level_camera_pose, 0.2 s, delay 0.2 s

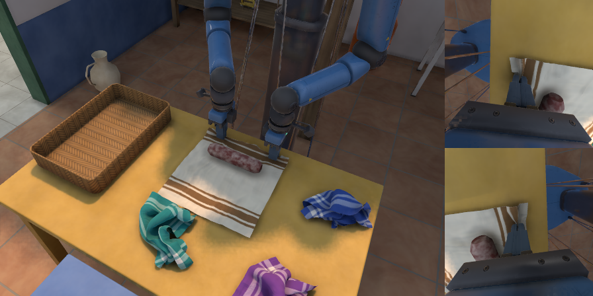R 12 791 818, 0 100 0, 47 0 88, 2. L 181 791 727, 0 100 0, -48 0 -88, 4. Base. Camera 810, 1 72 69, 100 -2 0
R503698454500600500547500588002 L545698432500600500452500412004 B500500500

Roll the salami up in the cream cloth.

R505696459500600500547500588001 L548696436500600500452500412000
